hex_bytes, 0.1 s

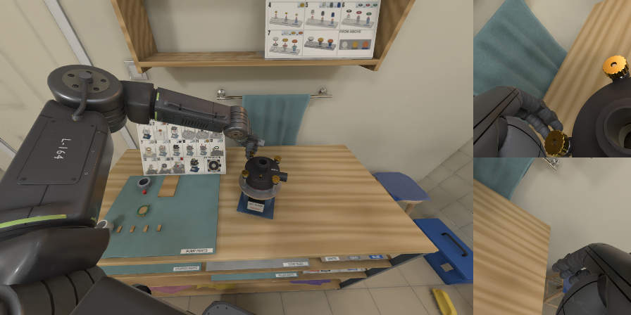R 478 234 146, 0 100 0, 31 0 95, 81, tips 13 -10 103, 18 89 104, 3 90 105, -11 90 102, -24 88 86. L 53 393 457, -1 100 -2, -48 -2 -88, 25, tips 13 -20 104, 20 -58 105, 5 -58 105, -9 -35 51, -18 -34 46. Base. Head 18 42. Camera 617, 0 67 74, 100 0 0

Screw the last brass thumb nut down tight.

7F9802803800800800000800800800800800800800800800800800800800800800800800800800800800B19800800800800800800800800800800800800800800800800800800800800
